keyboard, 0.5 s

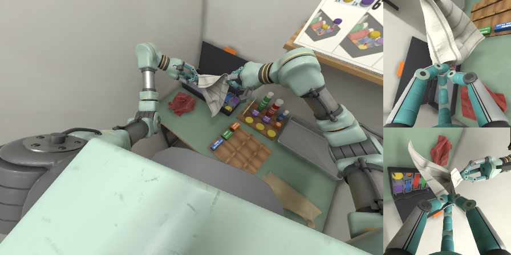R 155 375 436, -47 66 59, -40 -75 52, 0, tips 0 -5 148, 6 3 148, -9 7 148. L 15 456 539, 83 56 4, -13 26 -96, 0, tips 0 0 143, 11 3 145, 1 -11 142. Base. Head 22 60. Camera 1526, 0 87 50, 100 0 0

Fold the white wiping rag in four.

R> d3 r22 s4 k6 e6 l5 z45 L> d21 f13 s23 i2 e4 l2 z30
